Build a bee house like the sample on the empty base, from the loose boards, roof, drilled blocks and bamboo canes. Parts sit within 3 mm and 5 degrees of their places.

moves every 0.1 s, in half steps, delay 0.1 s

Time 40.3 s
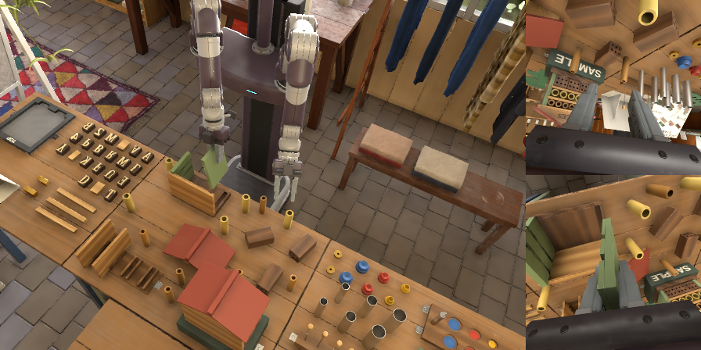C553 R476777476505595469586480453018e468672541 L535783441496571430600500494044e539675500

hold
hold
R497498502
R494498499500500497500
R492496499
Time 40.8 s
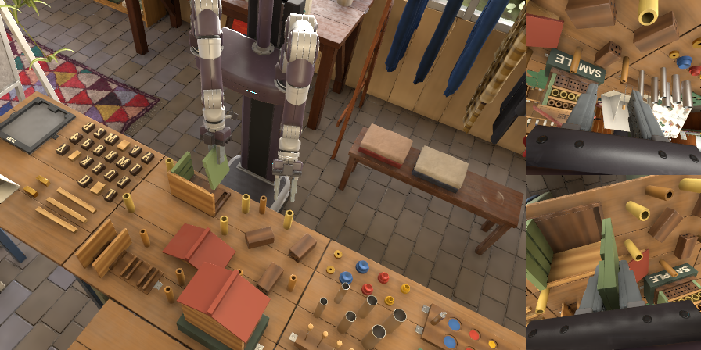C553 R477778476506595469586479453018e467672540 L535783441496571430600500494044e539675500

R489496499502500496500
R489496499
R489496499500500497500
R490498500500500497500
R494504502
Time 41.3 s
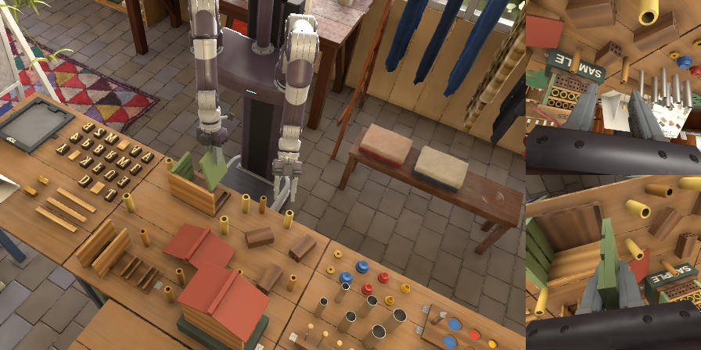C553 R474777475509595470585477452018e465672540 L535783441496571430600500494044e539675500

R497506502
R498504504
R497500505
R497498505
R497498505501500502500
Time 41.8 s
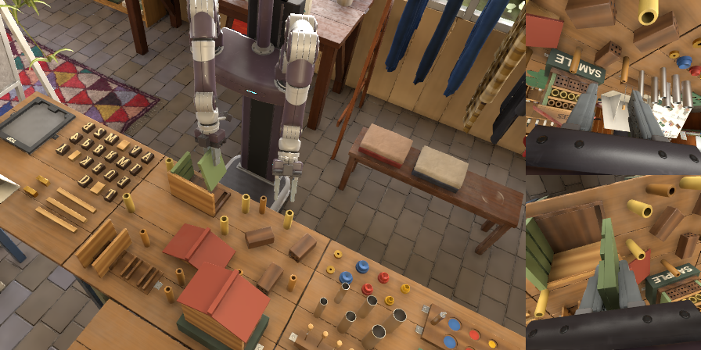C553 R473778475509595471585477452018e464673539 L535783441496571430600500494044e539675500

R500500503502500506500
R504502499503500508500
R507500499503500508500
R509498498505498509500
R508500501505498509500
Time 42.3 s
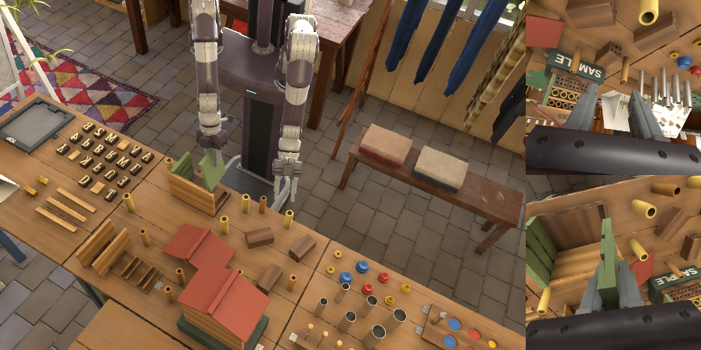C553 R474779475504596474586483452018e467674538 L535783441496571430600500494044e539675500

R507502499505500509500
R506502498505500509500
R507504499505500509500
R507508499505500506500
R506510501504498505500
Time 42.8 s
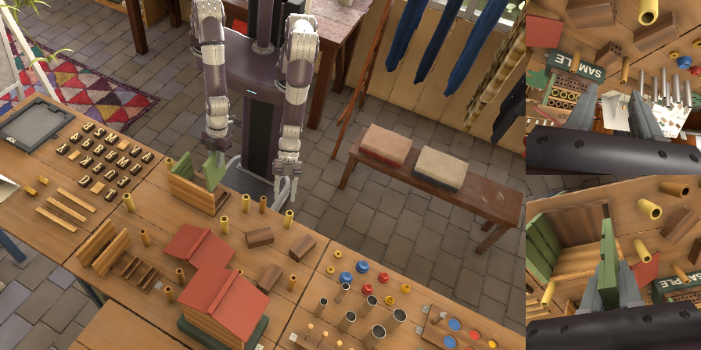C553 R476780474494597478587494451018e471677536 L535783441496571430600500494044e539675500

R498498504498500497500
R494498505498500491500
hold
hold
R501500504
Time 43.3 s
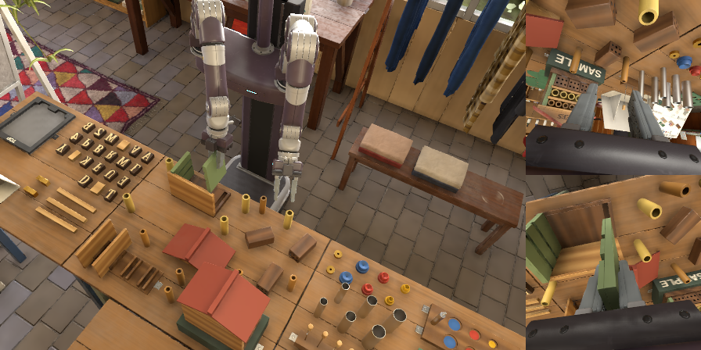C553 R476779474496597477587492451018e470676537 L535783441496571430600500494044e539675500

hold
hold
R498490504501498494500
R497480505500500490500
R494478502496502483500
